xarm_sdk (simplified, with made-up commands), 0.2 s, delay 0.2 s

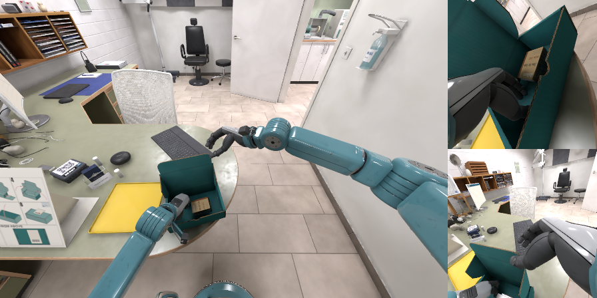R 512 48 1017, -21 73 -64, 96 28 1, 33, tips 15 22 125, 21 71 125, 4 71 125. L 404 173 769, 9 16 -98, -96 27 -5, 26, tips 15 -26 124, 21 -67 126, 4 -68 125. Base. Camera 144 0 1376, 72 1 -70, 1 -100 0
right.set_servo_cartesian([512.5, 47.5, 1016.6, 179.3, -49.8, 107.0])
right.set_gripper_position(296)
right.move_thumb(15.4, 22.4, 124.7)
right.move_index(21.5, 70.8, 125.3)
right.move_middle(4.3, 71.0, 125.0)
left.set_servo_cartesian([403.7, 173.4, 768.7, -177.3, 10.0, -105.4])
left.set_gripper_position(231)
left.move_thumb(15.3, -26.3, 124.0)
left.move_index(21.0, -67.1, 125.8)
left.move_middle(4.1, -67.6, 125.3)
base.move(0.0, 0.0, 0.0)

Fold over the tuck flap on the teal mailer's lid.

right.set_servo_cartesian([501.1, 96.0, 996.2, 180.0, -48.0, 106.6])
right.set_gripper_position(202)
right.move_thumb(15.4, 28.4, 124.7)
right.move_index(21.2, 65.0, 125.5)
right.move_middle(4.3, 67.0, 125.0)
left.set_servo_cartesian([403.2, 174.0, 752.6, -176.8, 9.8, -105.2])
left.set_gripper_position(101)
left.move_thumb(24.7, -32.1, 124.2)
left.move_index(21.0, -67.1, 125.3)
left.move_middle(4.1, -67.9, 125.0)
base.move(0.1, 0.0, 0.0)
